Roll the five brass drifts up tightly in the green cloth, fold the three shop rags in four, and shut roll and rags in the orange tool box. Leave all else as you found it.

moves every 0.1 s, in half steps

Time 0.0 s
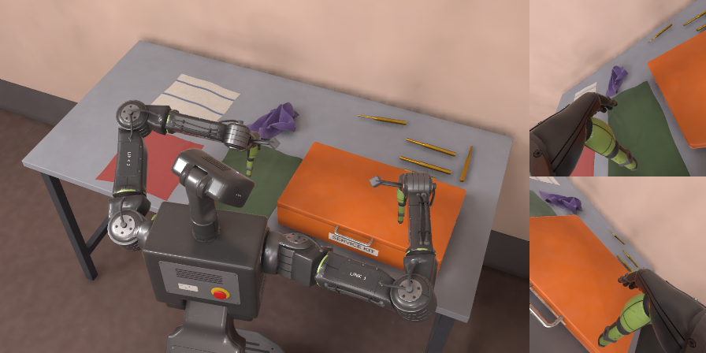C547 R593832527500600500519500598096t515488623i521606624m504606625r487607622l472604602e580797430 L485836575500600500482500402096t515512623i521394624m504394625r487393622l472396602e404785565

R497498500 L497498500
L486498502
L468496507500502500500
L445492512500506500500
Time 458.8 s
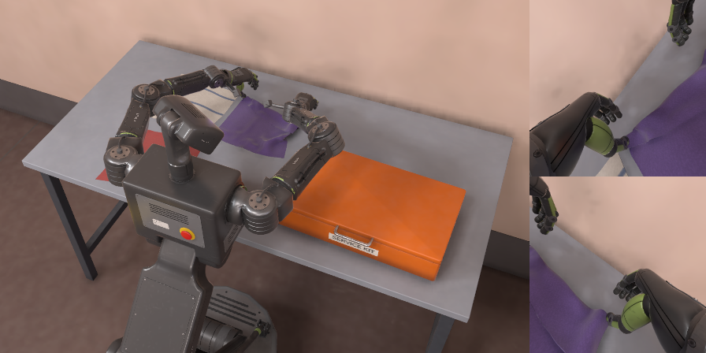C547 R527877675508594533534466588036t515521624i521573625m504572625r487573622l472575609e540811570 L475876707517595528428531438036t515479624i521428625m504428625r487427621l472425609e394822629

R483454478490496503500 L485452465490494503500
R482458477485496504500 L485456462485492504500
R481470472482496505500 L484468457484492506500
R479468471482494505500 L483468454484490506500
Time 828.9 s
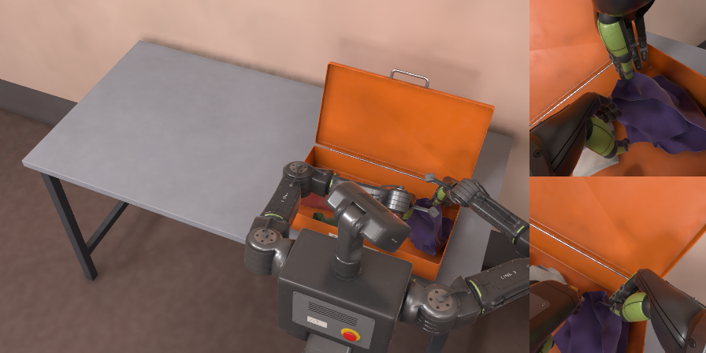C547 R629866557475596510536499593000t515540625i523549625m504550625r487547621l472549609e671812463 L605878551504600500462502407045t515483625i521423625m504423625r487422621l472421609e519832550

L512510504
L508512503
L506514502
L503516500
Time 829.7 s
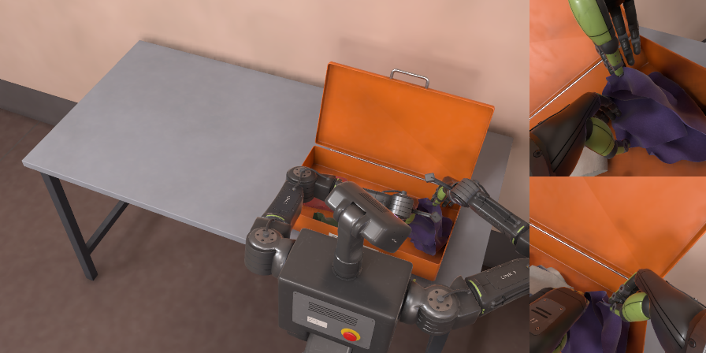C547 R629866557475596510536499593000t515540625i523549625m504550625r487547621l472549609e671812463 L607885552504600501462502407045t515483625i521423625m504423625r487422621l472421609e521835548

L498506499
Li500499500m500499501
Lm500498501
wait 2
L497506500t500495500i500505500m500504501r500505500l500506500
L497504500
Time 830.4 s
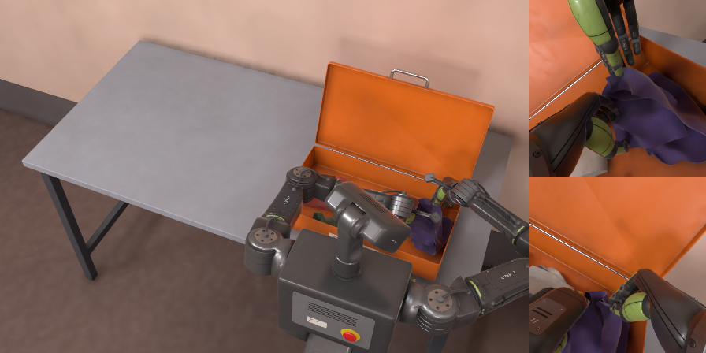C547 R629866557475596510536499593000t515540625i523549625m504550625r487547621l472549609e671812463 L607885552504600501462502407045t515484625i521424625m504424625r487423622l472422609e521836548

L497504500i500505500m500504500r500505500l501506500
L497504500t500494500i500505500m500505500r500505500l501506500
L497504500t500494500i500505500m500505500r500505500l500506500
Li500505500r500505500l500505500
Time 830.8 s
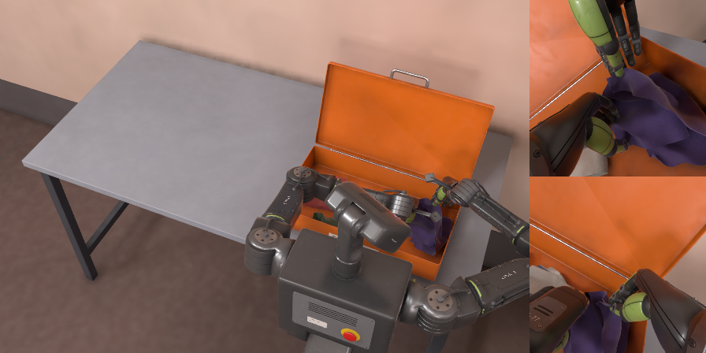C547 R629866557475596510536499593000t515540625i523549625m504550625r487547621l472549609e671812463 L607885553504600501462503407036t515480625i521430625m504428625r487430622l473430609e521836548

L497504500t500493499i500505500m500505500r500505500l500505500
L499504502t500492499i500505500m500505500r500505500l500505500
L499504502i500505500m500505500r500505500l500505500
Lt500495500i500506500m500505500r500505500l500505500
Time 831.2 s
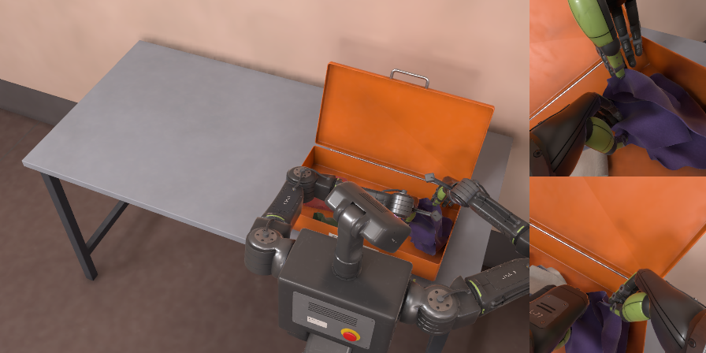C547 R629866557475596510536499593000t515540625i523549625m504550625r487547621l472549609e671812463 L608885553504600501462503407023t515473624i521435626m504433625r487436622l472437609e521836548

L497504498t500496500i500506500m500504500r500505500l500504500
L497504498t500496500i500507499m500505500r500505500l500504500
L498504499t500495500i500507499m500505500r500505500l500505500
L498504499t500495500i500507499r500505500
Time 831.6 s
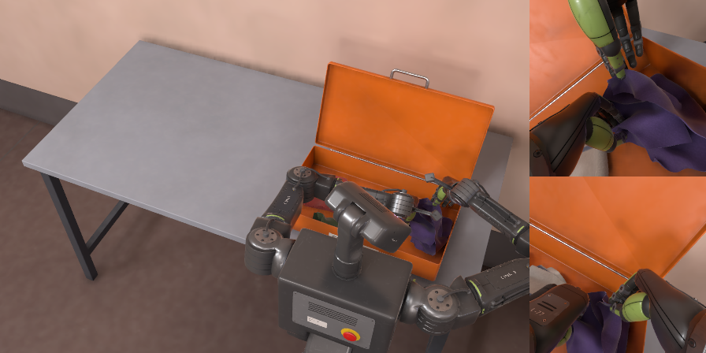C547 R629866557475596510536499593000t515540625i523549625m504550625r487547621l472549609e671812463 L608885554504600501462503407014t515469624i521441626m504437625r487442622l472442609e521836548

L497504498t500495500i500506500m500505500r500505500l500505500
L497504498t500494500i500506500r500505500l500505500
L497504498t500494499i500507499m500505500r500505500l500505500
Lt500493499i500508498m500505500r500505500l501505500
